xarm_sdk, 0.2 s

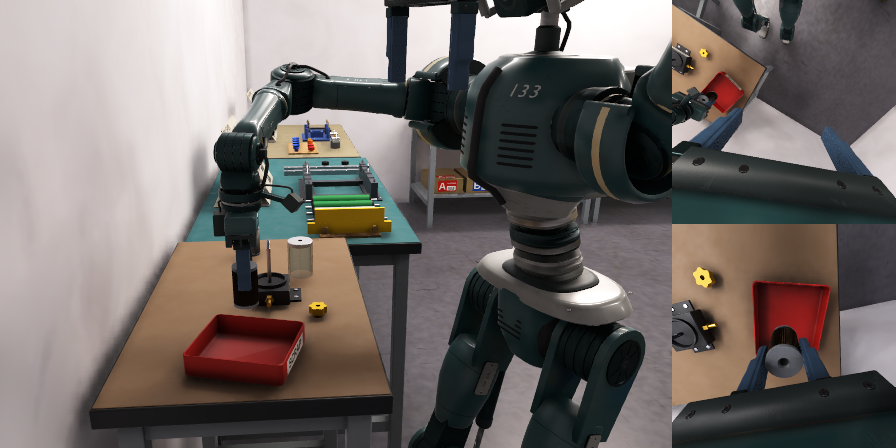R 510 -128 149, 0 -1 -100, 34 94 -1, 41. L 377 177 487, 0 0 -100, 0 100 0, 110. Base. Camera 744 728 527, -40 -86 -31, -91 42 0
right.set_servo_cartesian([509.7, -128.2, 149.1, -179.2, 0.2, 160.4])
right.set_gripper_position(320)
left.set_servo_cartesian([377.3, 177.4, 487.0, -180.0, 0.0, -179.9])
left.set_gripper_position(850)
base.move(0.0, 0.0, 0.0)

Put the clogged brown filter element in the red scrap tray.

right.set_servo_cartesian([511.0, -126.8, 115.1, -179.4, 0.6, 160.4])
right.set_gripper_position(274)
left.set_servo_cartesian([377.0, 177.0, 487.3, -180.0, 0.0, -179.9])
base.move(-0.2, -0.2, 0.0)
